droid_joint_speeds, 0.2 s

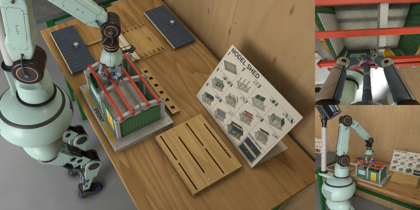R joints 25 -4 130 -3 52 98, 255 -147 179, -11 -5 -99, -52 -85 10, 5, tips 0 -9 144, 5 0 145, -16 7 147. Torso joints 285. Base. Camera -35 -1023 1218, 30 51 -81, 87 -50 0

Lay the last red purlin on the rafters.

[0.00, 0.02, 0.01, 0.00, -0.03, 0.00, 0.89, 0.000, 0.000, 0.000, 0.000, 0.000, 0.000, 0.000, 0.000, 0.000, 0.000, 0.000, 0.000, 0.00]
